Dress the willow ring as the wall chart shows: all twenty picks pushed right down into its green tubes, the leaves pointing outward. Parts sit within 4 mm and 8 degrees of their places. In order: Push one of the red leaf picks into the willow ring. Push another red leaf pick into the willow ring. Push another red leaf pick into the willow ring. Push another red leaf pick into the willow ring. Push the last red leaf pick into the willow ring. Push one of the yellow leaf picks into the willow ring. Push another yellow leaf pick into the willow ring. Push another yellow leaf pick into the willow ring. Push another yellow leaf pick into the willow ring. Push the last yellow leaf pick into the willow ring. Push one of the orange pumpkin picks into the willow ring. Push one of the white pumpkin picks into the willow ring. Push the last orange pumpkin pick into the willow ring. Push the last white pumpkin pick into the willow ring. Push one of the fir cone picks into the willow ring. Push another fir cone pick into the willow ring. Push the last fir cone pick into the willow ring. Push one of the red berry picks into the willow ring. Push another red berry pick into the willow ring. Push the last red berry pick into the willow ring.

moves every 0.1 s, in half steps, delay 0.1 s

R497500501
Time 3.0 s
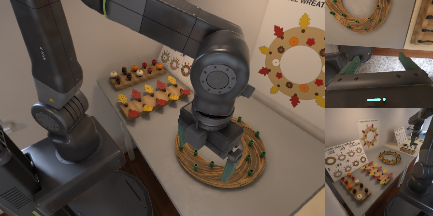C543 R519596312500600500564500424110e445494352

B494496502
B485487502
B475477502
B471473502
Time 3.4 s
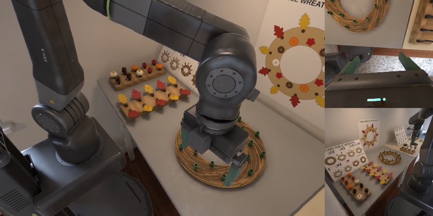C543 R521597305499600500565501424110e444494345

B477477500
B490489497
hold
hold
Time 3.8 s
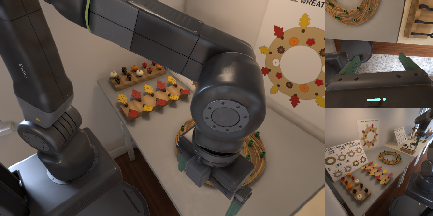C543 R519596297500600500565500424110e441494337

R495500497
hold
hold
hold
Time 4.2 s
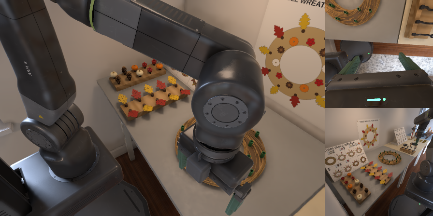C543 R518596296500600500564500424110e441494337

hold
hold
hold
R493502515500500500460
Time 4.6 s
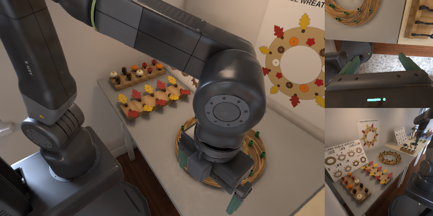C543 R519596297500600500565500424110e441494337

R487502532500502500460
R480500560500512500460
R475500583500524500500
R472500600500532500460
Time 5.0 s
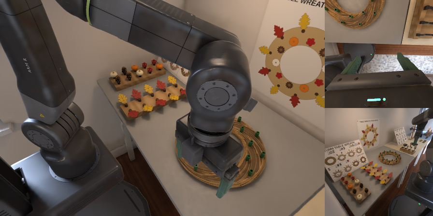C543 R515596308499600500557500418081e435492341

R471500604500536500460
R470500606499536502462
R469500608501536503500
R469500608502536501500
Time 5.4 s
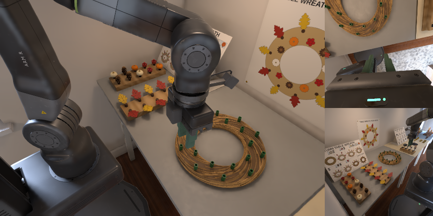C543 R510596331498600499534499406029e426491345

R469500608502538501500
R469500608502538501500
R468500610502536501500
R468500610502536501500
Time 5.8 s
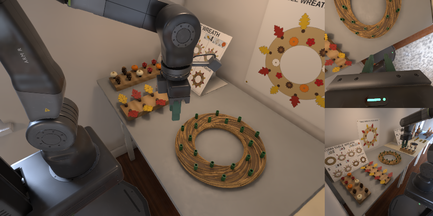C543 R503596357498600499503499400029e420491346

R470500611501538503500
R470500611502538504500
R470500611503536502500
R470502611502536501500
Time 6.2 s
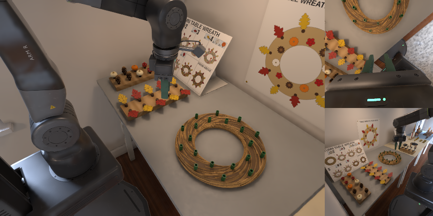C543 R497596379496600500476499403029e420491347

R470502611502538501500
R471510609502538501500
R470520606503536502500
R472536603503536502500
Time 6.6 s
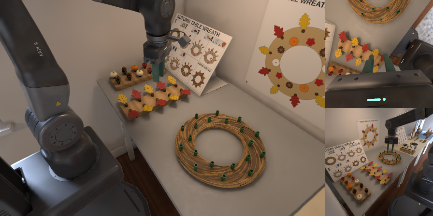C543 R492598399496600502454500411029e424491353

R474552597502538501500
R477568587502538501500
R479580576503538502500
R483592562503536502500
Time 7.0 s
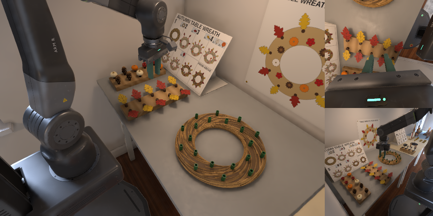C543 R487611418496600503431499428029e432494367

R486598550502536501500
R490600536502536501500
R491596523503530499500
R495574511501518498500
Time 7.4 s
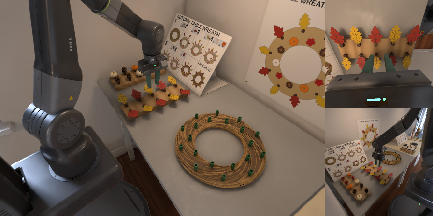C543 R485632426496600505415499447029e440500383

R498546503501508498500
R497522501
R496508500
R497502501500500500500
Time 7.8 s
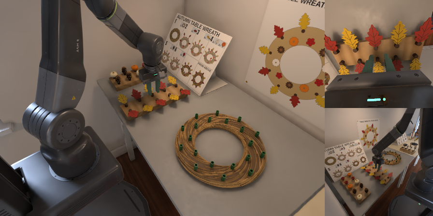C543 R485638426497600506413500450029e443503388

hold
hold
R503504499500498500500
R508508498500496500500
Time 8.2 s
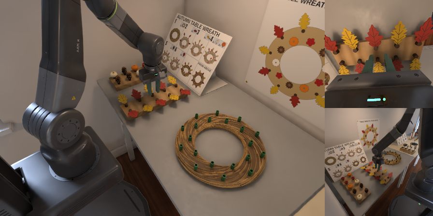C543 R486638426496600506414500450029e443503388

R509516496500496500500
R507524497
R503536499
R499542502
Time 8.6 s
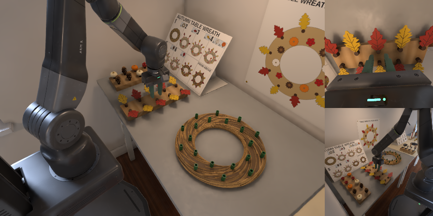C543 R488643426496600506415500448029e447506391

R496534502
R496520502
hold
hold
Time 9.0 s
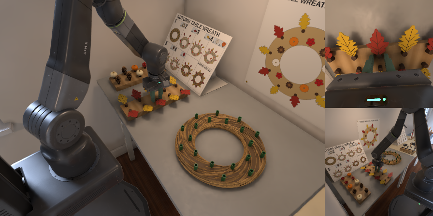C543 R488648426496600506415500448029e449508395

R496502500501500498482
hold
R496500502498500499500
hold
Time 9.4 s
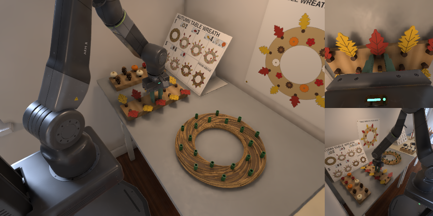C543 R488648426496600506415500448029e449508395

R497502501
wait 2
R496502500500500500497
R496502500500500500497
R496502500500500500497
R497502501500500500497
R497502501500500500497
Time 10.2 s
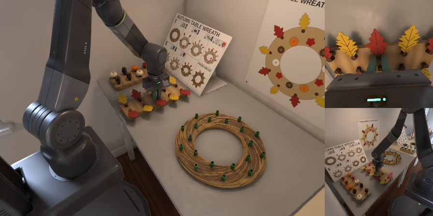C543 R488648426496600506415500448013e449508395

R497500501500500500497
R498492499498500499497
R498480499498500499497
R497466498500500500506
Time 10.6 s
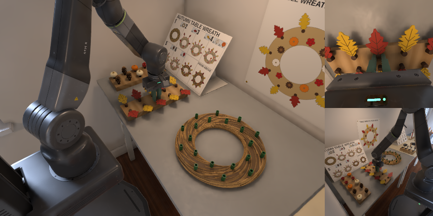C543 R488646426496600506415500448013e448507393

R499454497
R506438490
R515430479498500499500
R533436457
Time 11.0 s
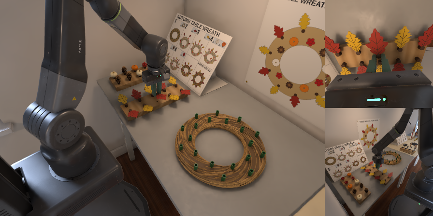C543 R490635424496600506415500448013e443501383

R550450437498502499500
R564472422498502499500
R567492417497502498500
R568502415
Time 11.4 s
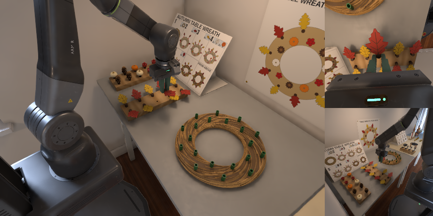C543 R502626410496600505414500449013e446498373

R568502415
R571502414497500498500
R569502413497502498500
R568502415497502498500
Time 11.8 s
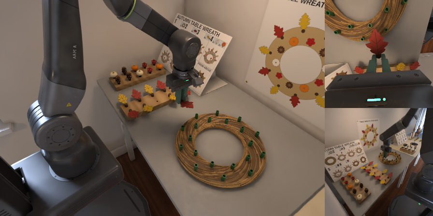C543 R517626391497600504414499449013e454500368

R569502413
R571502414497500498500
R571504414497502498500
R570502416
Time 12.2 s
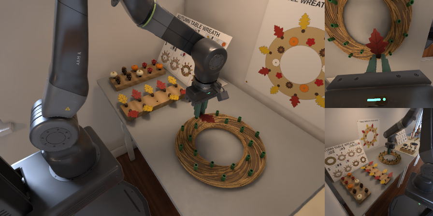C543 R533626373498600503414499450013e464503362

R568502415498502496500
R568502415
R568500415
R570502416497500498500
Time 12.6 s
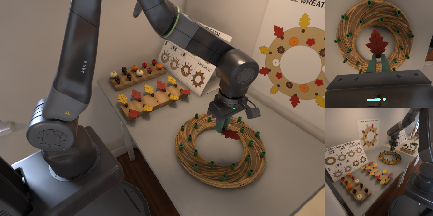C543 R549626355499600502413500451013e474507355

R568504415
R564516422497502498500
R556530431
R534536455
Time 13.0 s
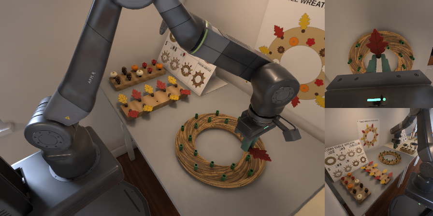C543 R564628337500600500412500452013e486515348

R513532480
R499518497
R497506501
hold
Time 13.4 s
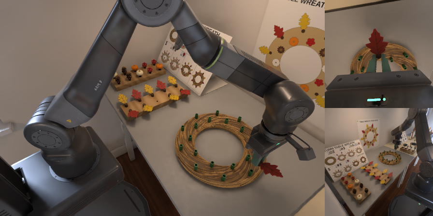C543 R567634333500600500412500452013e489518347

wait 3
R495500501
R493500503
hold
hold
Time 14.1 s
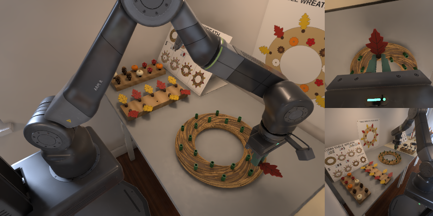C543 R567634333500600500412500452013e489518347

R496500500
hold
R496500500
R494502499
R491502499
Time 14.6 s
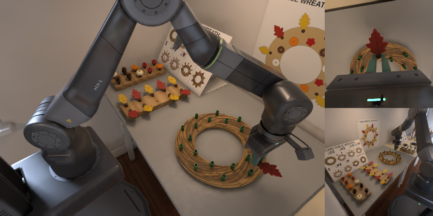C543 R567634333500600500412500452013e489518347

R489504498
R489506498
R489506498
R489506498
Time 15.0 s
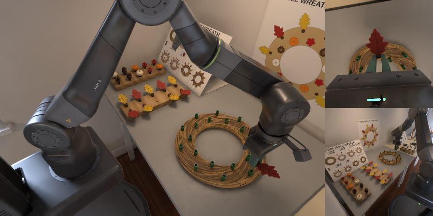C543 R565635332500600500412500452013e488517347

R489508498
R492510498
R496510500
R497510501
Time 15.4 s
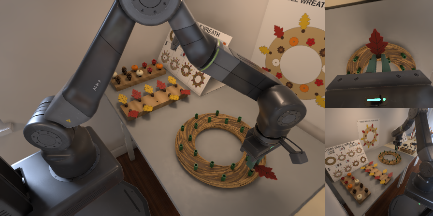C543 R564637332500600500412500452013e489518347

R497510501
R497510501
R496514500
R496514500
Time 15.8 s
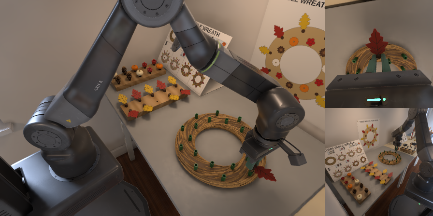C543 R564639332500600500412500452013e490519347

R497510501
R497510501
R497512501
R496510500500500500515
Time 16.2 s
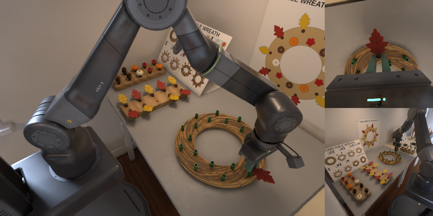C543 R564641332500600500412500452013e491520347

hold
hold
hold
hold
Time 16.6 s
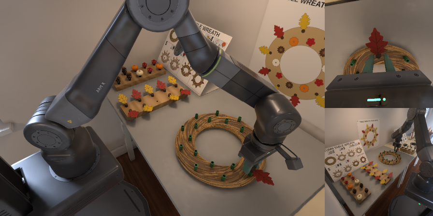C543 R564642332500600500412500452028e491520347

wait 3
R497482501
R493464503
R478452513
R460452527
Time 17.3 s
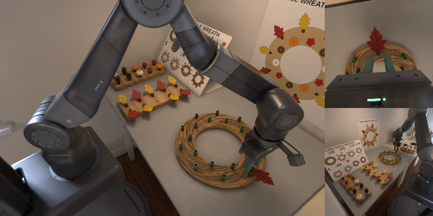C543 R563636333500600500412500452028e487516347

R438464544
R421480557502498501500
R413492562
R413498562
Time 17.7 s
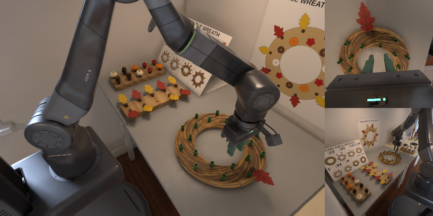C543 R547630344500600501413500451028e475507352

R413500562502500501500
R412500563
R412500563502498501500
R413500562
